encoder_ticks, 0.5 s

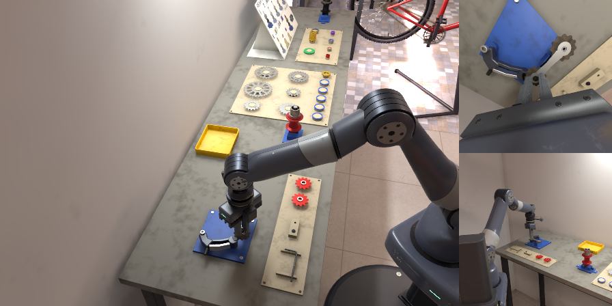R joints 31 49 63 0 69 -133, 533 -291 76, -1 0 -100, -98 -20 1, 16. Torso joints 512. Base. Camera 838 255 929, -34 -66 -67, -87 49 -4
2406,2601,2763,2044,2831,533,16,512,0,0,2048

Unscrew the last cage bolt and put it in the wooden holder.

2406,2599,2767,2043,2827,1311,16,512,0,0,2048
